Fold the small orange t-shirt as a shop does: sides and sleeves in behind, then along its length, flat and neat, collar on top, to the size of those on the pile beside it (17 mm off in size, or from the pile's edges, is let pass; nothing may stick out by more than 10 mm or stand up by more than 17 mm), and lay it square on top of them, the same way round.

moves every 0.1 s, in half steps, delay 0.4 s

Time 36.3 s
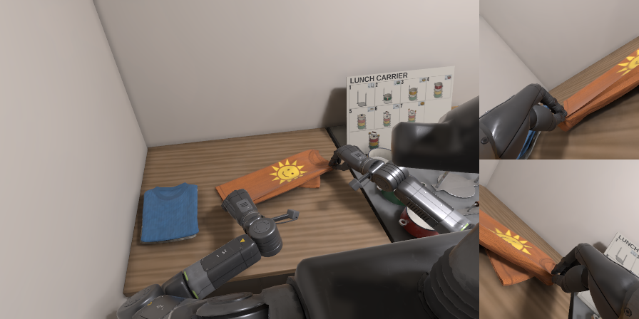C544 R578675426476585547462448576000t515540625i522550626m503548625r488547622l473549610e645657324 L493675383476585547538553424000t513455624i522452625m507447627r488454622l472451609e447653299

L499500498
hold
L499498498
hold
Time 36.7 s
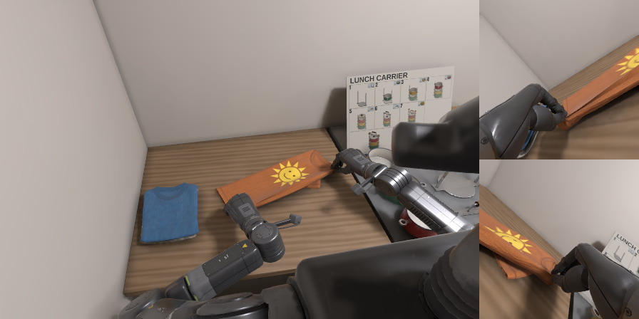C544 R579676424476585548462447576000t515540625i522550626m503548625r488547622l473549610e646658321 L494676381476585548538553424000t513455624i522452625m507447627r488454622l472451609e447655297

hold
R498498501
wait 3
R501502494 L501502494
R504506491 L502506492
R506510487503500501500 L506510487
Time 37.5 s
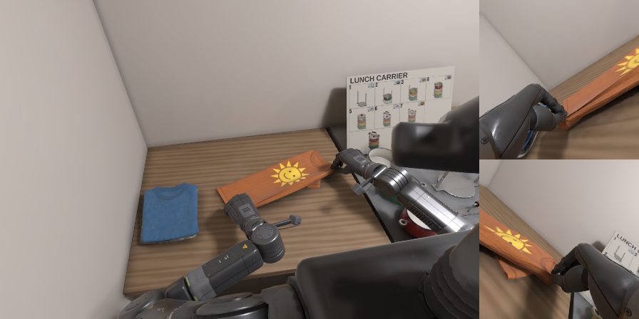C544 R579677424476585548462447576000t515540625i522550626m503548625r488547622l473549610e646658321 L494676381476584548538553424000t513455624i522452625m507447627r488454622l472451609e447655297

R507510484 L507512484501498502500
R507512481 L509514480503498501500
R509514480503500501500 L509514480
R512514481 L507516481503500501500
R510514482 L507514481e501504494
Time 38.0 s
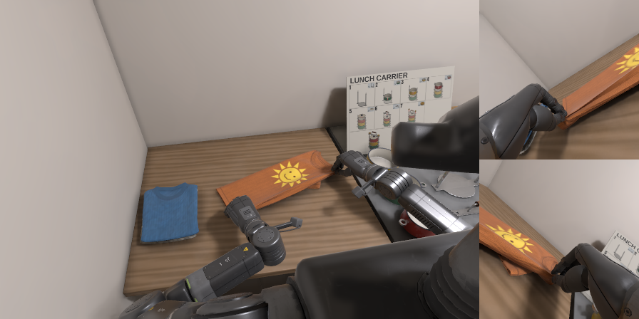C544 R580678422476584548462446575000t515540625i522550626m503548625r488547622l473549610e647659319 L495678379476584548538554425000t513455624i522452625m507447627r488454622l472451609e448655296

R508510486501500502500 L507512484501500502500e501502497
R504510488 L504508488
hold
hold
